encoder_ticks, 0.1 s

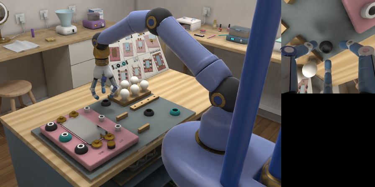R joints 3 55 8 67 -7 61 -19, 622 15 78, -1 0 -100, 91 42 -1, 56, tips 0 -35 146, 31 18 146, -31 18 146. Torso joints 572. Base. Camera -315 753 696, 61 -64 -46, -72 -69 1
2082,2668,2140,2810,1964,2742,1833,56,0,-35,146,31,18,146,-31,18,146,572,0,0,2048

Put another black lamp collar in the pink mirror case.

2095,2711,2136,2765,1962,2738,1818,55,0,-36,146,31,18,146,-31,17,146,572,0,0,2048
